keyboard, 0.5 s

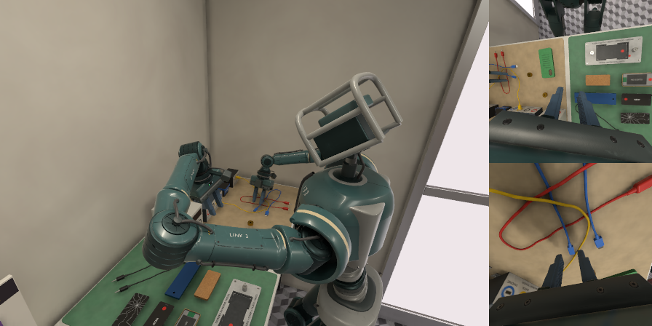R 88 727 1092, -19 94 -29, 84 0 -54, 28. L -78 488 688, 29 95 12, -54 26 -80, 28. Base. Camera 775, 1 43 90, 100 -3 0

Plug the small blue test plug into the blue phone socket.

R> a4 f30 s1 e1
